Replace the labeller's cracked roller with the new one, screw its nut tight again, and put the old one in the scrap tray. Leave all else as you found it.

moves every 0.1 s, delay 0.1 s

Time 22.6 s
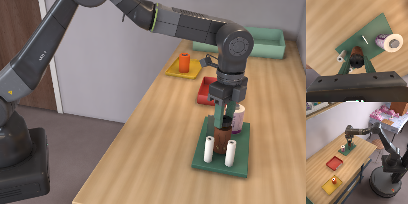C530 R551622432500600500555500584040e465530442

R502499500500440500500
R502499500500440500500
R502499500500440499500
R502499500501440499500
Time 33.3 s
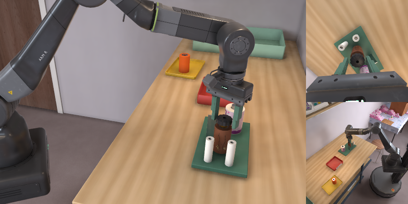C530 R552621432500600500443500582055e465530442

R499500500500560500500
R498499501500560500500
R498499501500560500500
R499499500500560500500
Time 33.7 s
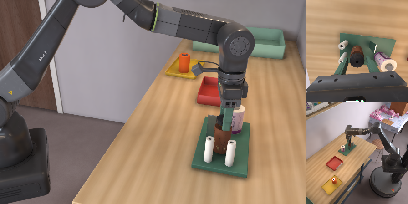C530 R552621432500600500517500598055e465530442

R499499500500560500500
R499499500500560500500
R499499500500559499500
R499499500500559499500
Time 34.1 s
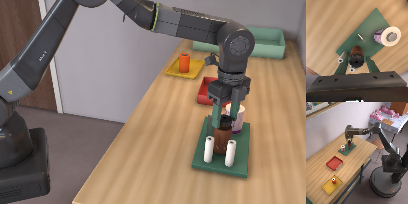C530 R552621432500600500588500547055e465530442

R499499501500560500500
R499499501500560500500
R499499500500560500500
R499499500500560500500
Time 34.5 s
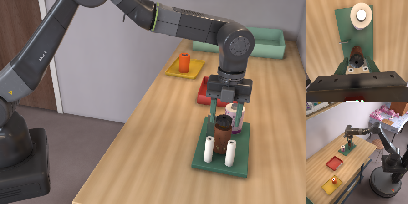C530 R552621432500600500592500461055e465530442

R499499500500560500500
R499499501500546499500
R499499500500522499500
R499499500500506500500
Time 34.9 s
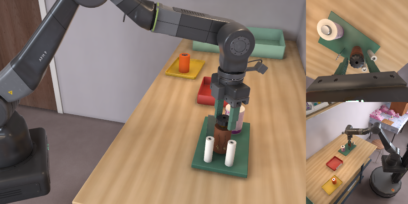C530 R552621432500600500534500406055e465530442

hold
hold
R499499501500499500460
R499499501500500500460
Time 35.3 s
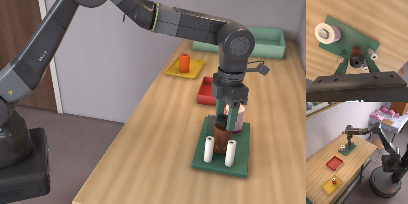C530 R552621432500600500529500404055e465530442

R499499500500500500460
hold
R499499500499500500460
hold
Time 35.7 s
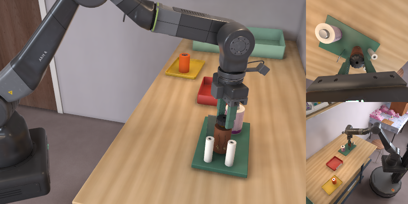C530 R552621432500600500529500404041e465530442

R499499500500486500500
R499499500500463499500
R499499500500446500500
R499499499500441500500
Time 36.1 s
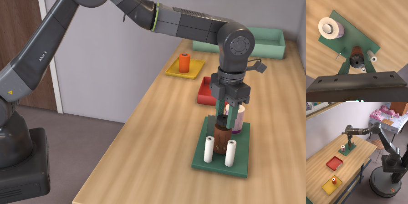C530 R552621432500600500552500415040e465530442

R499499499500440500500
R499499499500440500500
R500499499500440500500
R500499499500440500500
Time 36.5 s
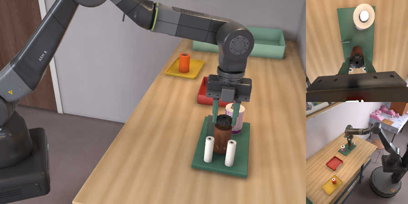C530 R551621432500600500599500488040e465530442

R500499499500440500500
R501499499500440500500
R501499499500440500500
R501499499500440500500
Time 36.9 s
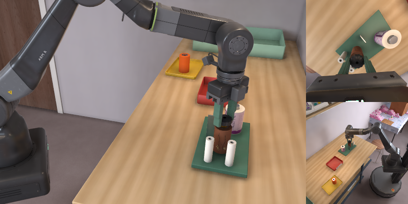C530 R551621432500600500572500570040e465530442

R502499499500440500500
R502499499500440500500
R502499500500440499500
R502499500500441499500
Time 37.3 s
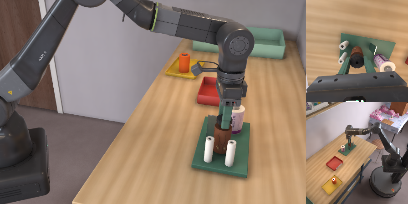C530 R551621432499600500490500600040e465530442

R502499501500441499500
R502499501501440499500
R502499501501440499500
R501499501501440500500
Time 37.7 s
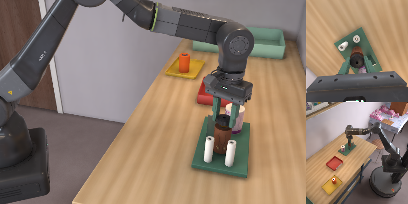C530 R551621431500600499411500545040e465530442

R501499502501440500500
R501499502501440500500
R500499502500440500500
R500499502500440500500
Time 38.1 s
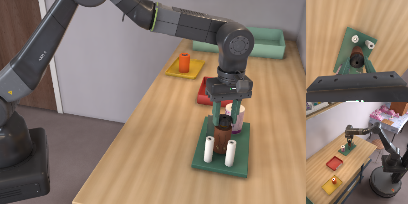C530 R552621431500600499405500469040e465530442

R500499502500440500500
R499499501500440500500
R499499501500453501500
R499499501500477501500
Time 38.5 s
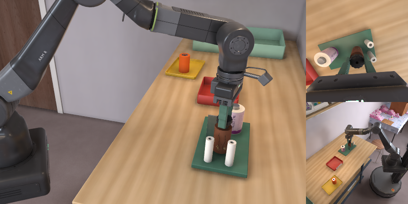C530 R552621431501600500474500403040e465530442

hold
hold
R499499501500500500514
hold
hold
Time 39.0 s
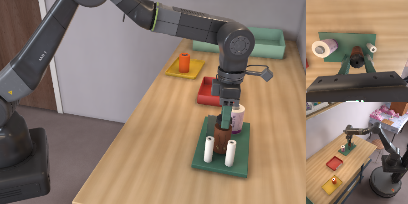C530 R552621432500600500485500401040e465530442

hold
hold
hold
R499499500500504500500
R499499500500525500500
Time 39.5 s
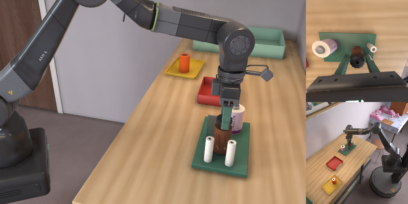C530 R552621432500600500483500402054e465530442

R499499500500547500500
R499499500500558499500
R499499500500560499500
R498499500500560500500
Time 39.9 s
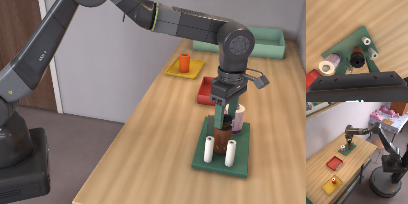C530 R552621432501600500425500434054e465530442

R499500500500560500500
R499499500500560500500
R499499501500559500500
R499499501500559500500
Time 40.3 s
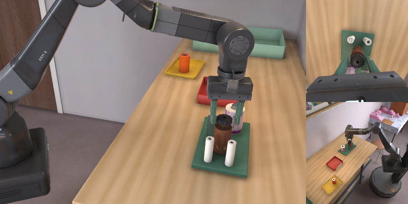C530 R552621431500600500402500518054e465530442

R499499501500560500500
R499499500500560500500
R499499500500560500500
R499499500500560500500
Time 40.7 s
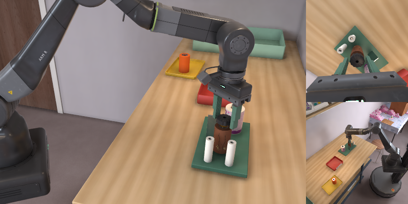C530 R552621432500600500462500593054e465530442

R499499500500560500500
R499499500500560500500
R499499500500560499500
R499499500500559499500
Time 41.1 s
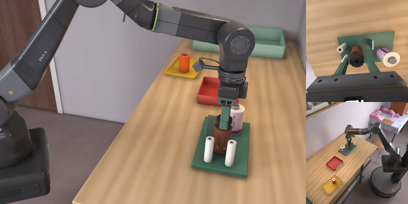C530 R552621431500600500549500587054e465530442

R498499501500559500500
R499500501500560500500
R499500500500560499500
R499499500500560499500
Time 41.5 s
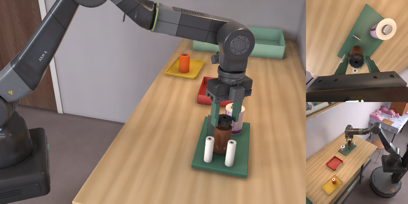C530 R552621432500600499599500516054e465530442

R499498500500560500500
R499499500500560500500
R499499500500560499500
R499499501500559499500
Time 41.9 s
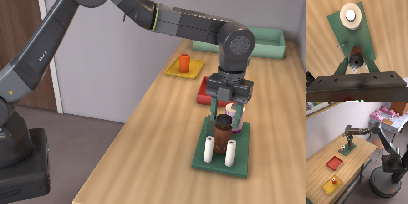C530 R552621431500600500581500442054e465530442

R499499501500555500500
R499499500500535500500
R499499500500513500500
hold
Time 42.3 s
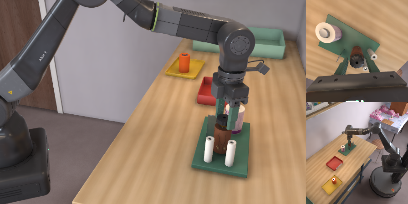C530 R552621432500600500529500404054e465530442

hold
R499499500500500499460
R499499500500500499460
R498499500500500500460
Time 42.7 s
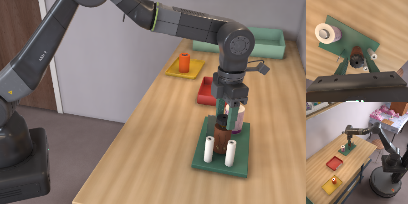C530 R552621432500600500529500404054e465530442

hold
R499499500500500500460
R499499500500499500490
R499499500500495500490
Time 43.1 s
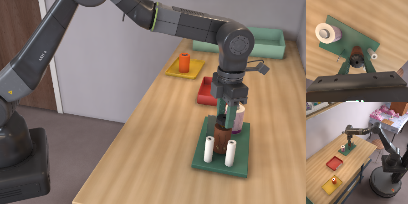C530 R552621432500600500529500404041e465530442

R499499500500476500490
R499499500500454500500
R499498500500443500500
R499498500500442500500
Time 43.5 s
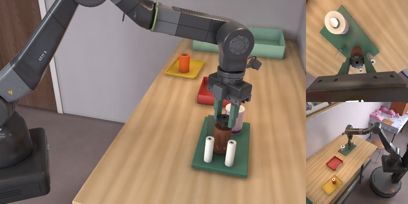C530 R552621432500600500577500436041e465530442

R499497500500442500500
R499497500500441500500
R500496499500441500500
R500496499500441500500
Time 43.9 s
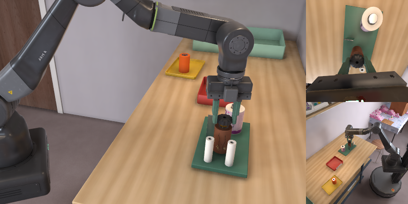C530 R551621432500600500600500507041e465530442

R500496499500441500500
R500495499499445500500
R500496500499466500500
R500499500500488499500
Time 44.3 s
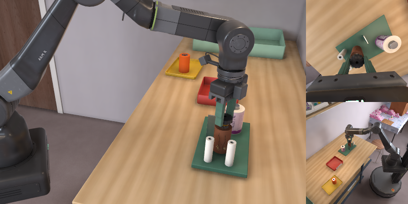C530 R551620432500600500561501579041e465530442

R500499500
hold
R500497500
R499490500
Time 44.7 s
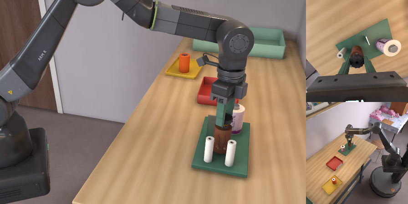C530 R551620432500600500560500580041e465529442

R497482501500499500500
R485481504500495500500
R473486508500490500500
R465492510500487500500
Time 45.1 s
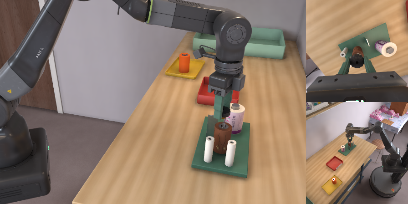C530 R548614433500600500555500583041e461526442

R462499511500485500500
R462505511500484500500
R464510511500483501500
R470517509500483501500
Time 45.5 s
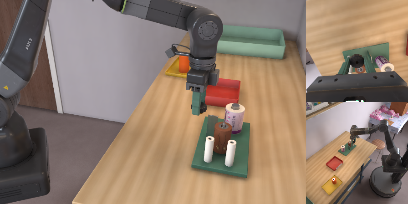C530 R532614437501600500534500594041e449517443

R476524507500482500500
R482532505500482500500
R488538503500483500500
R492542502500483500500
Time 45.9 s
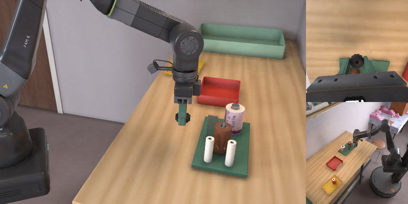C530 R523627440500600500508500600041e445515444

R494540501500484500500
R496533501500488500500
R497524500500491499500
R498517500
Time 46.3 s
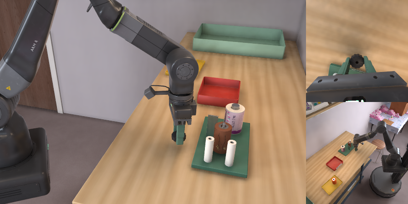C530 R521644440500600500486500599041e454521446

R498512500500498500500
R499506500
hold
hold
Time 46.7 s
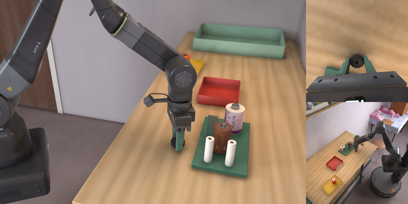C530 R520647440500600500484500599041e456522446

R499500500500500500517
hold
hold
hold
hold
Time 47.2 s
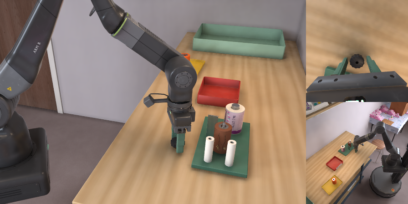C530 R520647440500600500484500599058e456523447

hold
R500495501500500497500
R501486501501500493500
R505476499502499488500
R513468497503498482500
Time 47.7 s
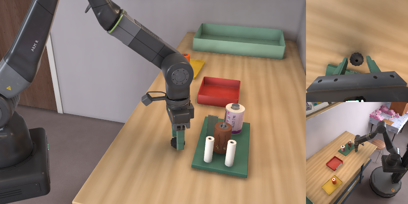C530 R522642440510600502483500599058e450518446

R524466494504498478500
R535468489505498476500
R542471486505498475500
R543471486505498475500
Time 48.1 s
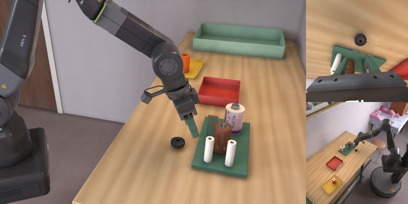C530 R536628436543590509480499598058e442514441

R540476488504498477500
R535487490503498481500
R527501493502499487500
R517514498501499493500
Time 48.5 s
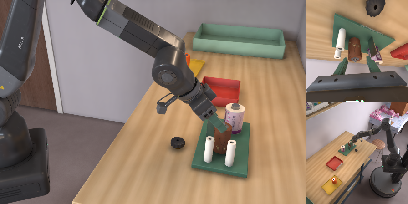C530 R551623432565574515477500597058e446515437

R510520501
R506519502501500499500
R503513502
R500506501
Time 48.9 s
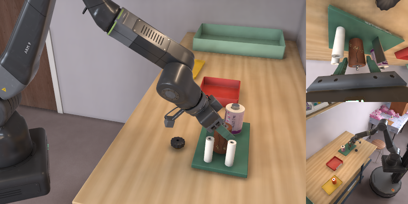C530 R555631432567573516477500597058e453520436

hold
R499499500
hold
hold
R499499500500500500460
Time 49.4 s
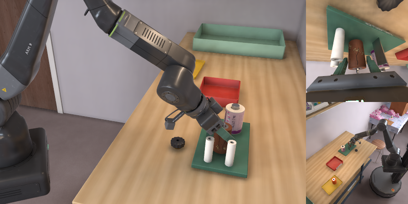C530 R555631432567573516477500597058e453520436

R499499500500500500460
R499499501499500500460
hold
R499499500500500500460
R499499500500500499490
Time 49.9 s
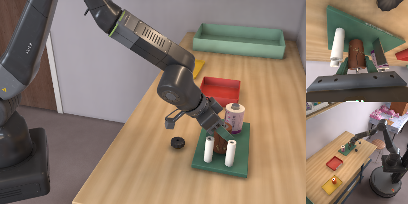C530 R555631432567573516477500597048e453520437

R499497500500500499490
R499489500500500500490
R499478500
R499468501
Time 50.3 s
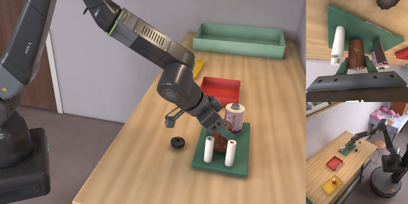C530 R555627432567573516477500597048e450518437

R499463500
R499461500
R499461501
R499461503
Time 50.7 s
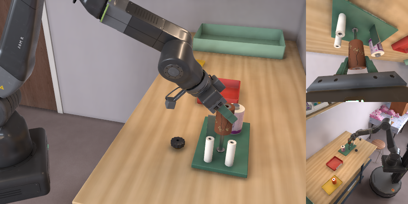C530 R555613432567573516477500597048e444514437

R500464508500499500500
R503474524500497500500
R506487540500496500500
R508495550500495499500
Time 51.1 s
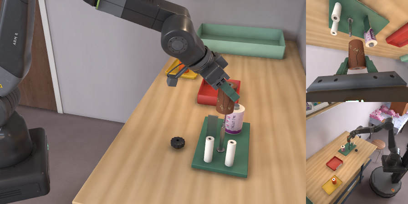C530 R557600442566573518474500596048e437511441

R508499553500494499500
R508500554500494500500
R508500554500494500500
R507502553501494499500
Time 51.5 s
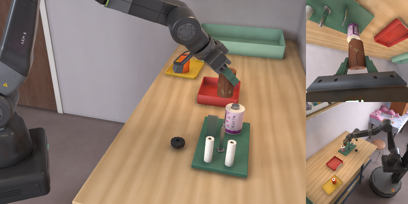C530 R560601463564573522467501594048e440513446

R507504553501494499500
R508507553500494500500
R508511552500494500500
R508514551500494500500
